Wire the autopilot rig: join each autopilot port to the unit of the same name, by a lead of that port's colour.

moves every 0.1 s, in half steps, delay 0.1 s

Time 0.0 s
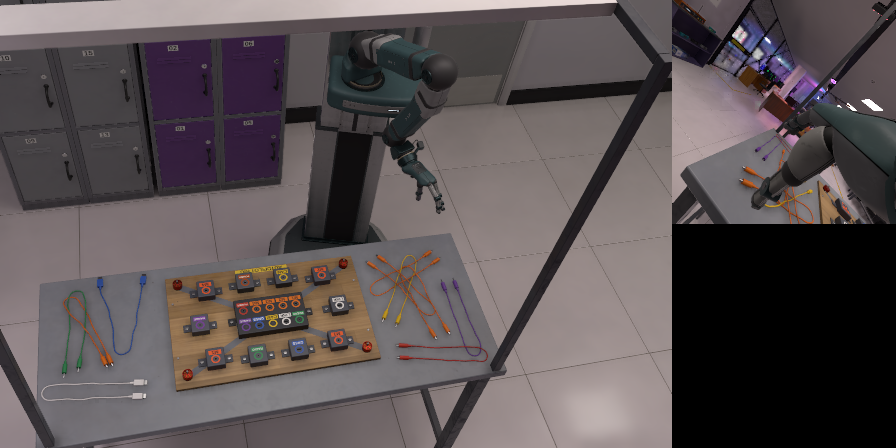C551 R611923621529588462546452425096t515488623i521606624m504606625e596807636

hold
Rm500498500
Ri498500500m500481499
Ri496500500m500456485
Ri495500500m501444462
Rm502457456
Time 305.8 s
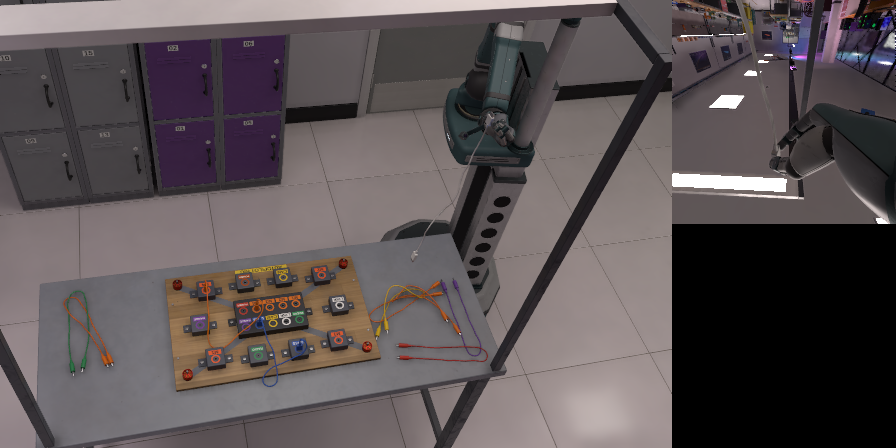C551 R620793575446422468551500414005t514532624i516561625m507545565e649789695

hold
hold
hold
R492506502500502500500
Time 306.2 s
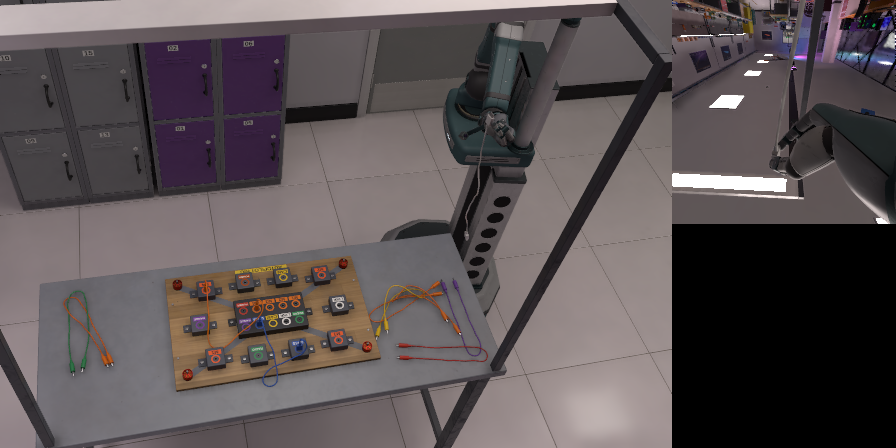C551 R620793575446422468551500414005t514532624i516561625m507545565e649789695

R481516505500504500500
R464530507501506498500
R450540510501510498500
R442546512501512498500
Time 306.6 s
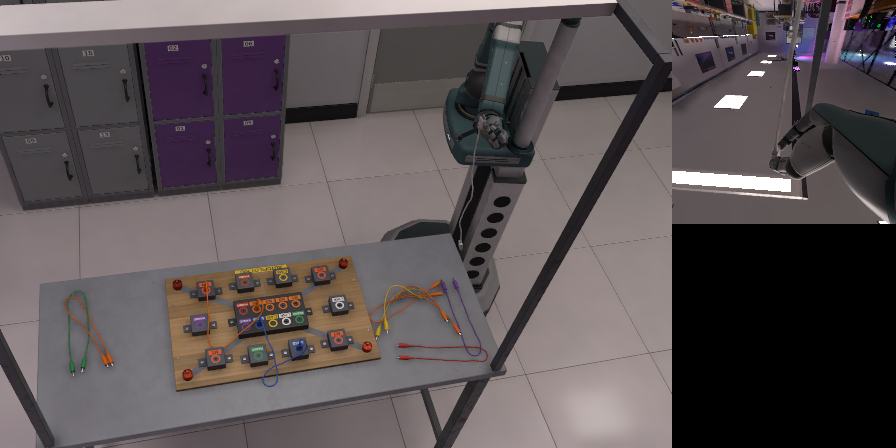C551 R615797576444423470548500412005t514532624i516561625m507545565e648789693

R439550513501512498500
R436550514502512497500
R434550514502512497500
R434550514499512497500t500506499i501494498
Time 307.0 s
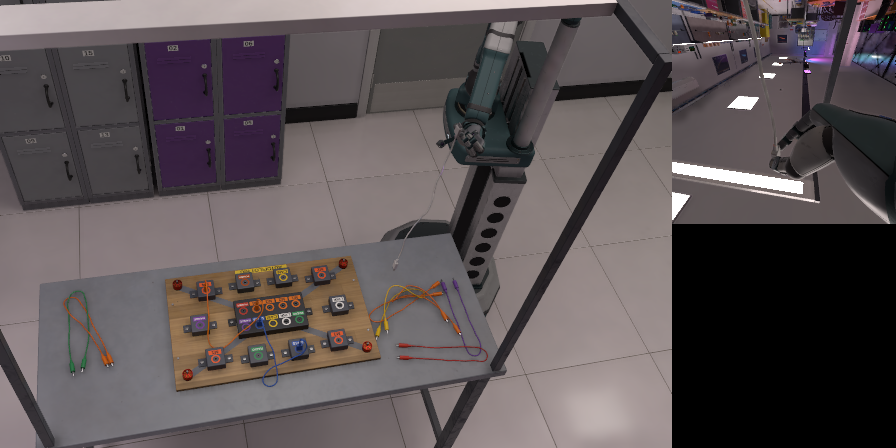C551 R602808578441424473541500409005t514532624i516561625m507545565e645790688

R435550513499512497500t500505499i501495498
R435550513502512497500
R436550514502512497500t500506498i500495498
R438550515499510497500
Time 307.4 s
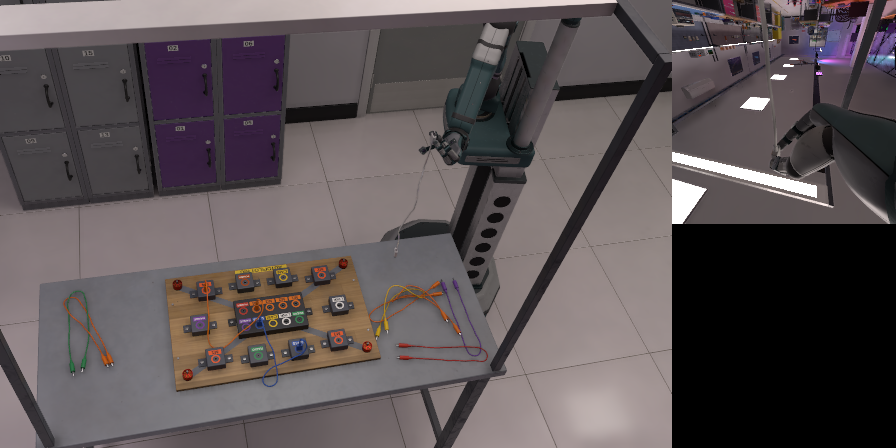C551 R589818581437425478533500406005t513532624i516560625m507545565e640793681

R439550513499510497500t500505499
R452556511501506494500
R471560511504500489500i501495499
R497564510505494484500
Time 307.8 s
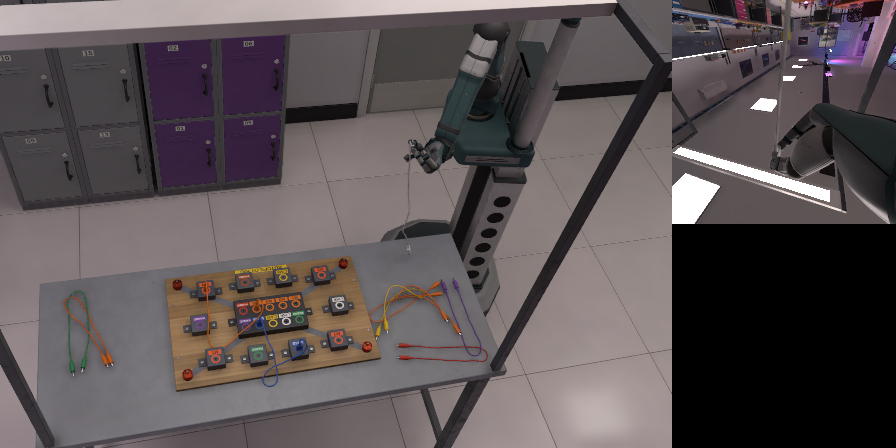C551 R578830583434428481528500404005t513532624i516560625m507545565e634797675

R518564506507488481500
R537560501510484476500
R548554498513480473500
R555546497514480471500t501506498
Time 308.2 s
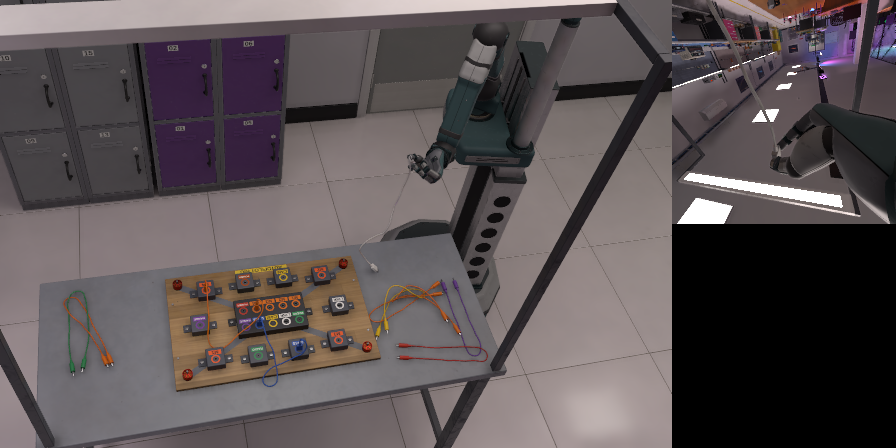C551 R582844584426440470537501407005t513532624i516561625m507545565e633798672

R558542497515480470500t501507498i501493498
R559540495517480471500t501509497i501492497m500500499
R559540495517482471500i501490497
R559540495518482469500t501511497i501489496m500500498
